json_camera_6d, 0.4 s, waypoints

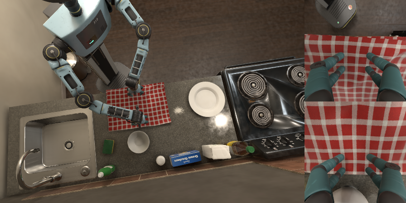R -88 141 1210, 1 23 97, 99 -15 2, 50, tips 19 -33 131, 19 33 131, -19 33 131, -19 -33 131. L -122 -68 1253, 1 22 97, 99 -15 2, 50, tips 18 33 131, 19 -33 131, -19 -33 131, -19 33 131. Camera 2153, -1 -21 -98
{"right": {"position": [-0.088, 0.141, 1.210], "rotation": [-0.156, -0.961, 0.229, 0.988, -0.155, 0.023], "gripper": 0.050, "thumb": [0.019, -0.033, 0.131], "index": [0.019, 0.033, 0.131], "middle": [-0.019, 0.033, 0.131], "ring": [-0.019, -0.033, 0.131]}, "left": {"position": [-0.122, -0.068, 1.253], "rotation": [-0.150, -0.963, 0.223, 0.989, -0.149, 0.022], "gripper": 0.050, "thumb": [0.018, 0.033, 0.131], "index": [0.019, -0.033, 0.131], "middle": [-0.019, -0.033, 0.131], "ring": [-0.019, 0.033, 0.131]}}

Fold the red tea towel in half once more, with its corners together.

{"right": {"position": [-0.093, 0.135, 1.231], "rotation": [-0.149, -0.964, 0.221, 0.989, -0.148, 0.021], "gripper": 0.050, "thumb": [0.019, -0.033, 0.131], "index": [0.019, 0.034, 0.131], "middle": [-0.019, 0.033, 0.131], "ring": [-0.019, -0.033, 0.131]}, "left": {"position": [-0.123, -0.074, 1.276], "rotation": [-0.158, -0.962, 0.222, 0.987, -0.157, 0.024], "gripper": 0.050, "thumb": [0.018, 0.033, 0.131], "index": [0.019, -0.033, 0.131], "middle": [-0.019, -0.033, 0.131], "ring": [-0.019, 0.033, 0.131]}}
